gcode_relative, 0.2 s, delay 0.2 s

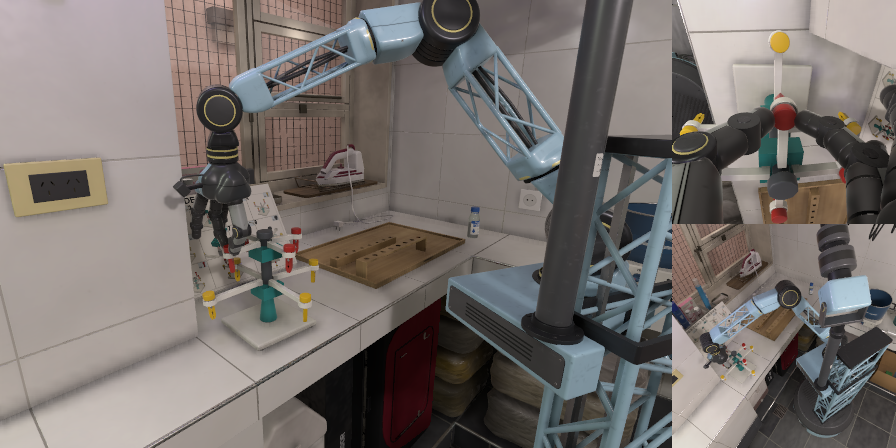R 360 663 239, 13 -1 -99, 92 39 11, 18, tips 0 -21 175, 30 95 176, 0 20 178, -30 97 176. Base. Camera -460 728 503, 90 -34 -27, -35 -94 1

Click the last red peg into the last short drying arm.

G91 G1 X0.0 Y0.0 Z0.0 A0.0 B0.0 C0.0 S2.9
